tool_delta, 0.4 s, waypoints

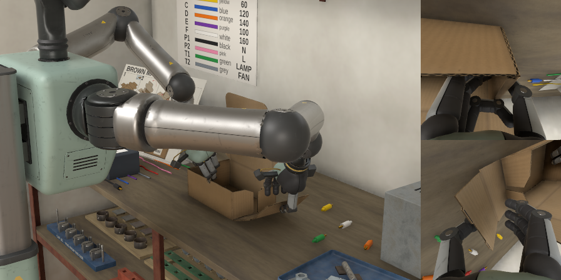R 172 662 1607, -17 84 52, -25 -55 80, 38, tips 0 -22 143, 23 34 147, 0 34 147, -23 35 146. L -9 694 1877, 29 90 33, -59 -10 80, 5, tips 0 17 148, 23 -5 142, 0 -5 147, -23 25 82. Base. Camera 1591, 0 30 96, 100 1 0

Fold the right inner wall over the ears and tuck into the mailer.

R504526505526500500510t500489501i500500500m500501500r500500500 L506500509501502500496t500486495i500502499m500505498r500497511 B500500500
